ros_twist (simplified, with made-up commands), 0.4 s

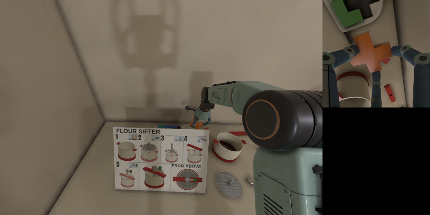R 588 -29 119, 25 -2 -97, 64 -74 18, 63, tips 0 -43 147, 33 20 146, -32 19 147. Base. Camera 63 210 628, 80 0 -60, 0 -100 0

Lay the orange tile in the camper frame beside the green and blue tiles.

twist: {linear: {x: 0.069, y: 0.192, z: -0.100}, angular: {x: 0.05, y: 0.49, z: 0.00}}
gripper: {position: 0.048}
thumb: {thumb_x: 0.000, thumb_y: 0.000, thumb_z: 0.000}
index: {index_x: -0.001, index_y: 0.004, index_z: 0.002}
middle: {middle_x: -0.001, middle_y: -0.002, middle_z: -0.001}
cmd_vel: {linear: {x: 0.000, y: 0.000}, angular: {z: 0.000}}
